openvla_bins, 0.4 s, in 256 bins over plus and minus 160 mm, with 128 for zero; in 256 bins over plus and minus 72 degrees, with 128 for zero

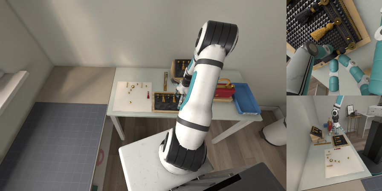R 286 6 1024, 0 56 83, 100 0 0, 17, tips 0 -17 147, 107 -34 135, 9 13 147, -10 12 147, -103 -34 138. Camera 924, 0 -56 -83

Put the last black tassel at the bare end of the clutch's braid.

129 136 140 129 125 123 2 128 128 128 128 128 128 128 128 128 128 128 128 128 128 128
